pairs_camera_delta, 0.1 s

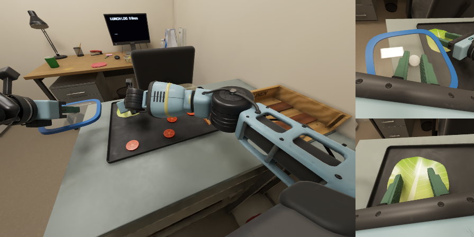R -249 -61 605, -48 2 88, 80 -39 45, 50. L -368 -31 409, 2 -8 100, 100 1 -1, 22. Base. Head -22 41. Camera 376, 0 -75 -66

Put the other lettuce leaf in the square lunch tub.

R: position x=+0 y=+4 z=+4 rotation rx=+0.0 ry=+0.0 rz=+0.0 | L: position x=+0 y=+0 z=+0 grip=-8 | base forward=+0 left=+0 turn_left=+0.0
